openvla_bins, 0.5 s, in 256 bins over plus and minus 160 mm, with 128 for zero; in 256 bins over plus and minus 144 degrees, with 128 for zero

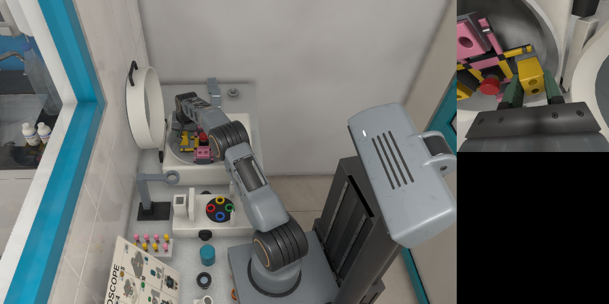R -179 -75 1504, -17 53 83, -98 -8 -16, 38. Base. Camera 1228, 0 -67 -75

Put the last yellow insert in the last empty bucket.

128 143 145 128 128 128 1 128 128 128
